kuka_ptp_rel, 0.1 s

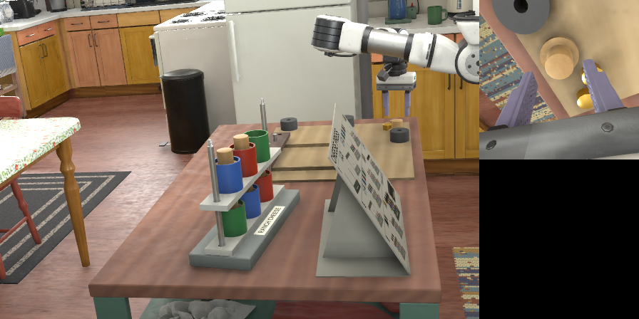R joints 3 103 98 122 83 77 -19, 428 -368 936, 0 0 -100, 97 -24 0, 51. Torso joints 680. Base. Camera 447 1695 1501, 22 -92 -31, -98 -20 -10

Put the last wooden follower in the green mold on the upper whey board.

PTP_REL {A1 0.19, A2 -0.50, A3 0.89, A4 -0.02, A5 0.89, A6 -0.51, A7 -0.20}
